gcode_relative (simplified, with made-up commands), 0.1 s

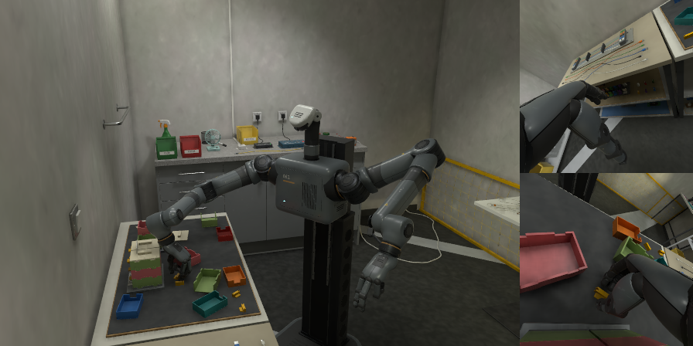R 583 -252 857, 13 -20 -97, -52 82 -24, 25, tips 17 26 124, 25 68 125, 6 67 124, -13 40 67. L 421 467 975, 0 0 -100, -100 9 0, 96, tips 17 13 122, 29 -106 123, 6 -107 125, -13 -40 67. Base. Camera 1412 898 1681, -72 -63 -29, -65 76 -1

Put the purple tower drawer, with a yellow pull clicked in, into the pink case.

T1 G91 G1 X-0.5 Y-0.3 Z-3.7 A0.0 B0.0 C0.0 S14.9
